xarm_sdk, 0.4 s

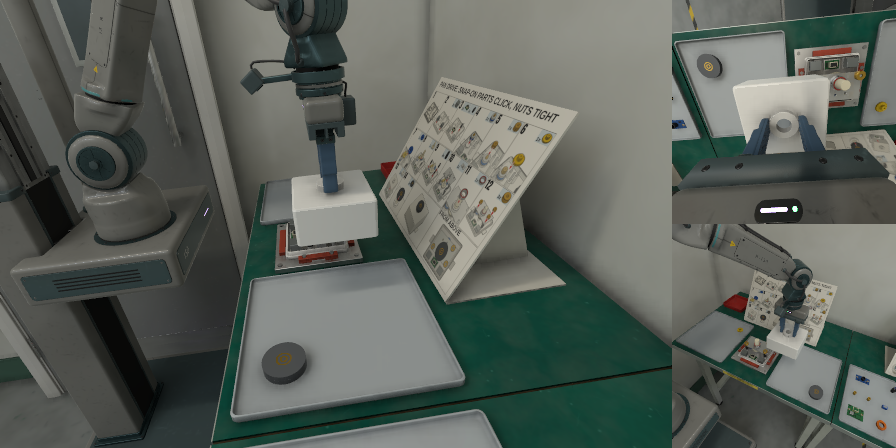R 475 -235 182, 0 0 -100, -1 100 0, 41. Base. Camera 447 -750 376, 6 88 -47, 99 -11 -9
arm.set_servo_cartesian([475.3, -235.0, 182.4, 179.9, -0.1, -179.6])
arm.set_gripper_position(316)
base.move(0.0, 0.0, 0.0)

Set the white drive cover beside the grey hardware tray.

arm.set_servo_cartesian([500.3, -328.4, 152.0, 180.2, 0.2, -179.5])
arm.set_gripper_position(239)
